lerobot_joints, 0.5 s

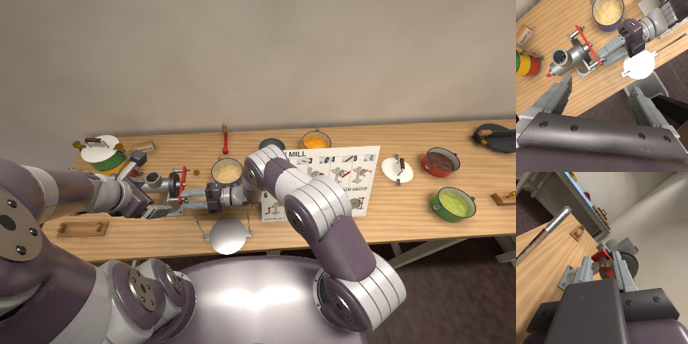R joints -30 63 35 72 -60 -84 -54, 384 225 171, 0 100 -1, 46 1 89, 35. L joints 33 -15 10 147 45 27 64, 302 259 341, 42 -12 -90, -65 -73 -20, 94. Torso joints 899. Base. Head -3 56. Camera 15 -1 863, 56 -3 -83, -5 -100 0
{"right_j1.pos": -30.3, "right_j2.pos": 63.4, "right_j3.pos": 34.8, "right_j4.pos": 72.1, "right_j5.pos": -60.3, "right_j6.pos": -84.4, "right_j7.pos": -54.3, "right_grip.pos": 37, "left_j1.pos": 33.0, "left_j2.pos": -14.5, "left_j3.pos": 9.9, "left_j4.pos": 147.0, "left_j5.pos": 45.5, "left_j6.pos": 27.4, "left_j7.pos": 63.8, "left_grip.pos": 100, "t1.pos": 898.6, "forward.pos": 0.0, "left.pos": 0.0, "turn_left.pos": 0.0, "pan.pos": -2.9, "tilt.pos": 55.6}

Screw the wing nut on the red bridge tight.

{"right_j1.pos": -30.3, "right_j2.pos": 66.3, "right_j3.pos": 28.4, "right_j4.pos": 77.3, "right_j5.pos": -59.9, "right_j6.pos": -85.8, "right_j7.pos": 12.2, "right_grip.pos": 27, "left_j1.pos": 33.1, "left_j2.pos": -14.7, "left_j3.pos": 9.9, "left_j4.pos": 147.1, "left_j5.pos": 45.5, "left_j6.pos": 27.5, "left_j7.pos": 63.7, "left_grip.pos": 100, "t1.pos": 898.6, "forward.pos": 0.0, "left.pos": -0.1, "turn_left.pos": 0.0, "pan.pos": -2.9, "tilt.pos": 55.6}
